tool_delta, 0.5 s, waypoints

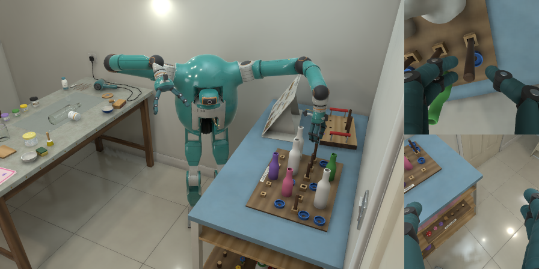R -146 688 1391, 31 65 -70, -91 0 -41, 126, tips 0 -75 146, 12 74 147, -12 74 147. L 555 888 1436, 8 99 -9, 72 1 69, 35, tips 0 26 146, 12 -25 147, -12 -25 147. Base. Camera 1037, -1 51 86, 100 1 0

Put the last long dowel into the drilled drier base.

R500500500t500500500i500500500m500500500 L500500500500500500483t500490500i500509500m500509500 B500500500
